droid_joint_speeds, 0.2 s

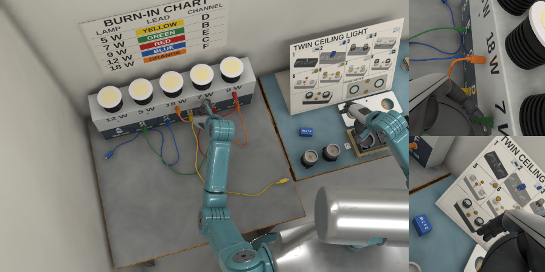R joints 24 33 -8 131 29 -105 27, 442 -270 154, -8 0 -100, 100 0 -8, 96, tips 15 -12 123, 21 106 124, 4 106 125. L joints 40 7 -19 93 -1 -84 145, 658 180 147, 80 -43 -42, -1 -71 71, 1, tips 16 -38 124, 15 -63 126, 6 -45 63. Torso joints 281. Base. Camera 63 342 1445, 35 -9 -93, -27 -96 -1

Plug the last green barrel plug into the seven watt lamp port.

[-0.01, 0.00, 0.01, 0.03, 0.00, -0.01, 0.01, 0.00, 0.000, 0.000, 0.000, 0.000, 0.000, 0.000, 0.000, 0.000, 0.000, -0.15, 0.08, 0.06, 0.38, 0.03, -0.20, -0.04, 0.98, -0.001, 0.009, 0.001, 0.000, -0.005, 0.001, 0.000, 0.000, 0.000, 0.000, 0.000, 0.000, 0.00]
